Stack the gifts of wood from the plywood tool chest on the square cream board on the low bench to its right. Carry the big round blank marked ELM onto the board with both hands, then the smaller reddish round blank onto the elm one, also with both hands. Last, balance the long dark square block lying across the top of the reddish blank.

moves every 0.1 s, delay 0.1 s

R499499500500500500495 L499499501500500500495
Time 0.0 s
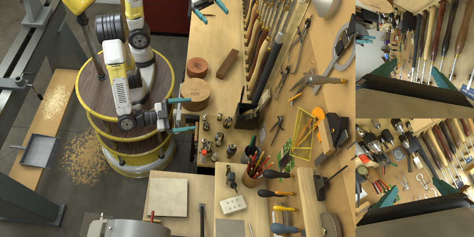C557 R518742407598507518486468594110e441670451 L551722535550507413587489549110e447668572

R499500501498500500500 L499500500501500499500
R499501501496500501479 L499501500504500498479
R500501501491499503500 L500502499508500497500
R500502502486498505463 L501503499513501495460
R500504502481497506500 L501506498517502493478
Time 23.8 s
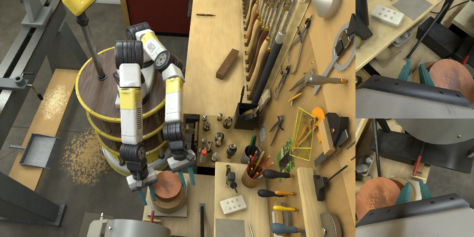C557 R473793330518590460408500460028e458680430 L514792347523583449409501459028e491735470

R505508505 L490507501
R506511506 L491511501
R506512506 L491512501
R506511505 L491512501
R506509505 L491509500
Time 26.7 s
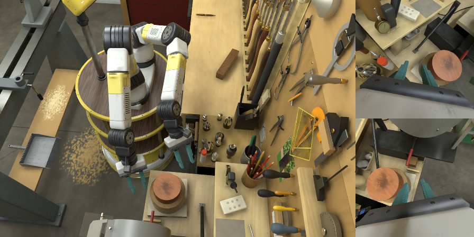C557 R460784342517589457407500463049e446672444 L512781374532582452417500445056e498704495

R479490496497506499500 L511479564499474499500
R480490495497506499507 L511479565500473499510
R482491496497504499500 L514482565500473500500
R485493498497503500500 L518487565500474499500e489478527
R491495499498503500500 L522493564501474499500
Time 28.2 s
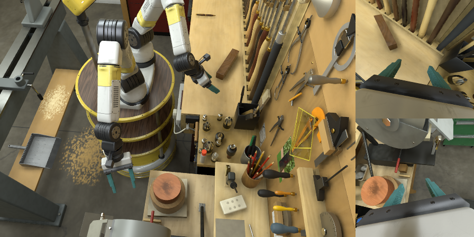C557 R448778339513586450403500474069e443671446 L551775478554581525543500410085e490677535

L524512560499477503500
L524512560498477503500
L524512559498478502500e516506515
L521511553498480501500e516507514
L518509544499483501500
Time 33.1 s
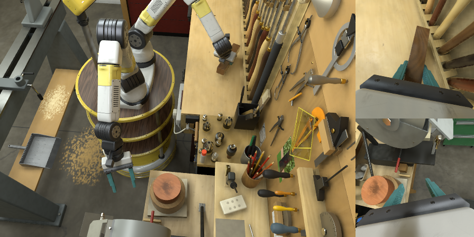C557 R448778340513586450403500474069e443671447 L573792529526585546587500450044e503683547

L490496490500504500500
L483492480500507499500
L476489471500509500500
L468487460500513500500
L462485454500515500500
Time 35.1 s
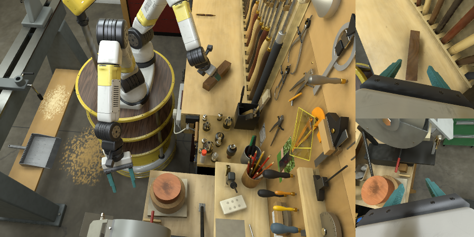C557 R448778340513586450404500474069e443671447 L550783499536585539573500432082e491678538

L503503511500493500500
L501501506500497499500
L500500503500499499503
hold
hold
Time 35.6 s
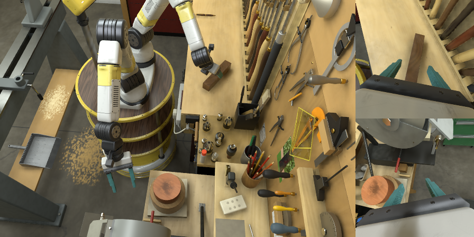C557 R448778340513586450403500474069e443671447 L551784502534584542578500437085e492678538

hold
hold
L501505503499500500497
L503512505499500500493
L505522509
L507529511500500500489
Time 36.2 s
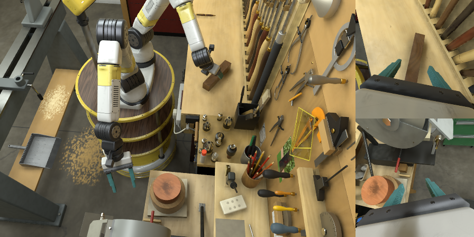C557 R448778340513586450403500474069e443671447 L553788503534585541578499437078e495680537

L507529511
L505525509500500500495
L502516506
L501508504
L500503502
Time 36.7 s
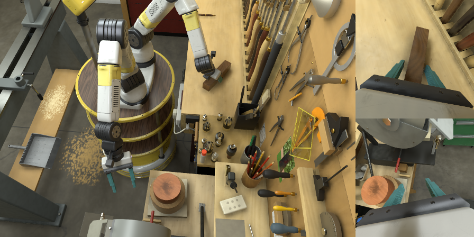C557 R448778340513586450403500474069e443671447 L556801507533585542578500438066e500683534

hold
hold
L499499501500500500464
hold
hold
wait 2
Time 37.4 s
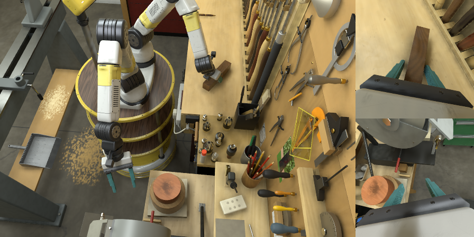C557 R448778340513586450403500474069e443671447 L556802507533585542578500438044e501684534

hold
L500497501
L500493501
L499486501
L498479501
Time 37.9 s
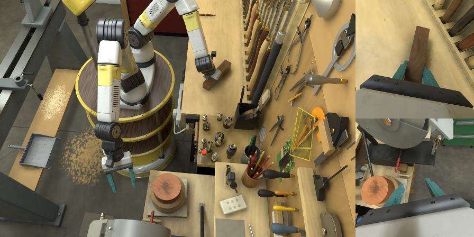C557 R448778340513586450403500474069e443671447 L556800507533585542578500438044e499682535

L499477501
L499482501
L499490501
hold
L499498501
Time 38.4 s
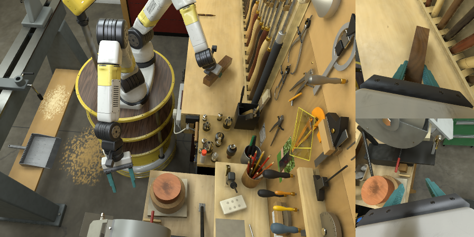C557 R448778340513586450403500474069e443671447 L556792507533585542578500438044e496680538

hold
hold
L497497496500503499500e501501501
L493494489500506499500
L487489478500511500500
L480484466500516500500
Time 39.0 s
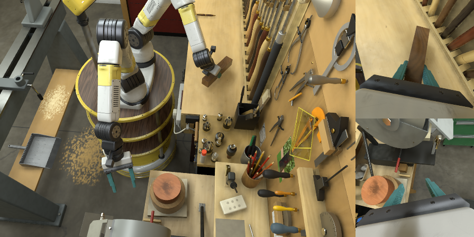C557 R448778340513586450403500474069e443671447 L553790502537585538572500430044e494679538

L474479456500521500500
L470477449500525500500
L469476445500527500500
L468476444500527500500
L469477444500527500500
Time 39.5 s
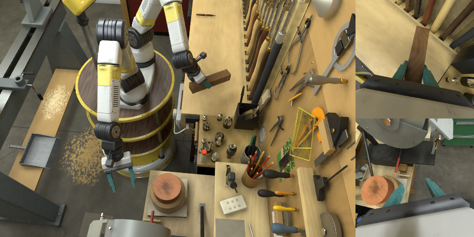C557 R448778340513586450403500474069e443671447 L537778473550585517532500405044e484675535

L469479443500527500500e496500492
L470481440499527500500e501503489
L471483439499527500500
L472485439500527500500
L472487438499527499500
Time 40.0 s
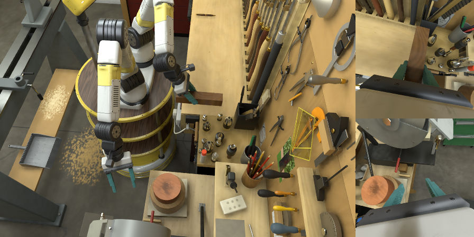C557 R448778340513586450403500474069e443671447 L521768439552585490480501402044e484677528

L473490437499527499500
L473492437499526500500
L475498437499524500500e515520468
L476503436499524500500e516525464
L478507436499523500500e513529460
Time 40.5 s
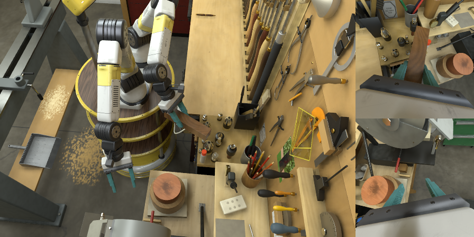C557 R448778340513586450403500474069e443671447 L507766403541585467436500423044e490686511

L479510436499522499500e510533458
L480512436499522499500
L479512436499522500500
L479512438499521500500
L481513441498520500500
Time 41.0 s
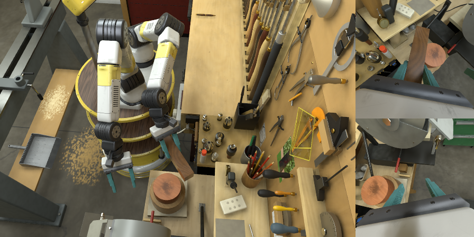C557 R448778339513586450403500474069e443671447 L496773368523585453410500456044e492707487

L484512450498517500500
L488510462499512499500
L492507476499507499500
L496504487499504500500
L499501496
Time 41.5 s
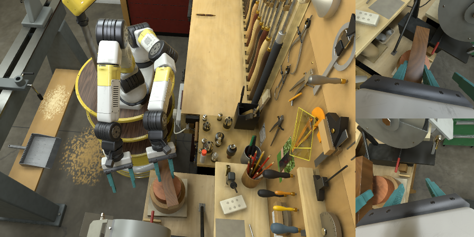C557 R448778339513586450403500474069e442671447 L490778349512585449403500476044e485724472

L499500500499500500500
hold
L500498502
hold
L499501502
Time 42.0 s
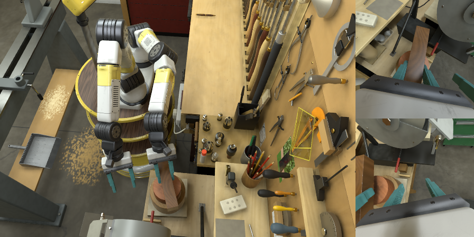C557 R448778339513586450403500474069e443671447 L490779348512585448403500476044e485725472

L498505502
L499508502e505506499
L499509502
L499509502
L499507502
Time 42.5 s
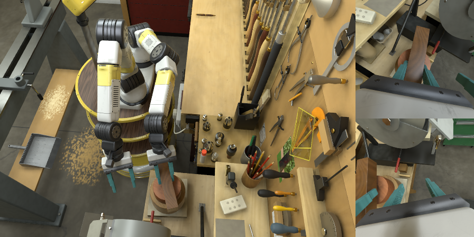C557 R448778339513586450403500474069e443671447 L490784348512585448403500476044e487726472

L500504502
L499502501
L499500501
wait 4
L499497502
hold
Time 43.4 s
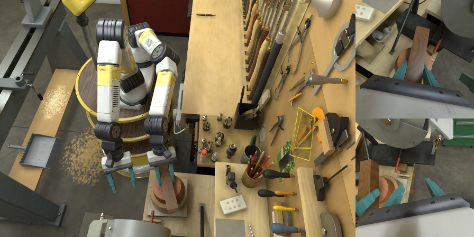C557 R448778339513586450403500474069e443671447 L490786348512585448403500476044e488726472

L499498502
hold
hold
L499499502
L499501502
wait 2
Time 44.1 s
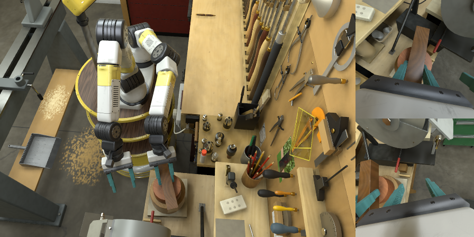C557 R448778340513586450403500474069e443671447 L490786349513585448403500476044e488726472

L499500501500500500530
hold
hold
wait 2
L499500501
hold
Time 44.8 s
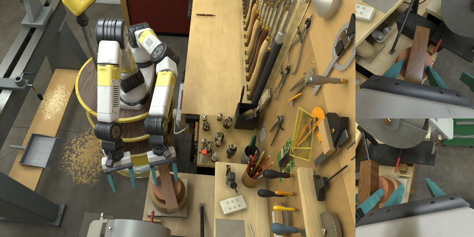C557 R448778339513586450403500474069e443671447 L490786349512585448403500476074e488726472

hold
L499497502
L499493504
L498487507
L497480511
L495474517
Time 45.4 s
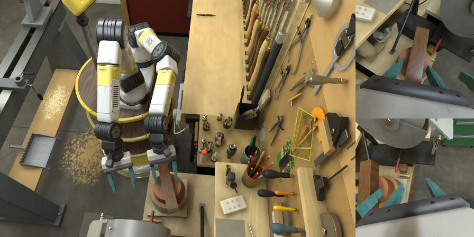C557 R448778339513586450403500474069e443671447 L490782350513585448403500476074e489722474

L493470524
L492468530
L491467534e510470528
L491468535
L492470533
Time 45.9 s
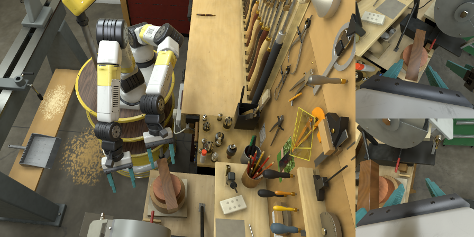C557 R448778340513586450404500474069e443671447 L486766365513584448403500476074e493705489

L493475527
L494483519
L496491511
hold
hold
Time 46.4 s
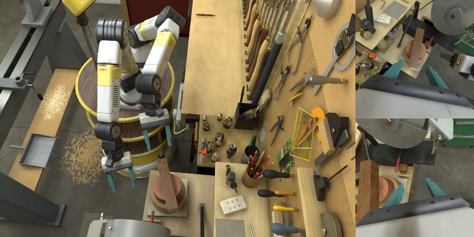C557 R448778339513586450403500474069e443671447 L483756375513585448403500476074e493698497

hold
hold
hold
hold
hold
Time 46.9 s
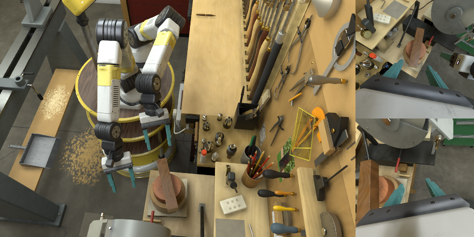C557 R448778340513586450403500474069e443671447 L483756375512585448403500476074e493698497

hold
hold
hold
hold
hold
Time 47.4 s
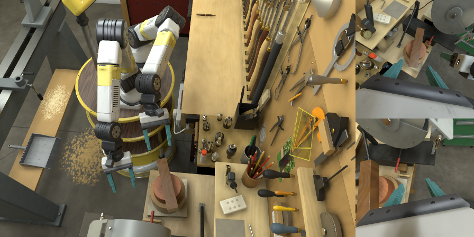C557 R448778340513586450403500474069e443671447 L483756375512585448403500476074e493698497

done
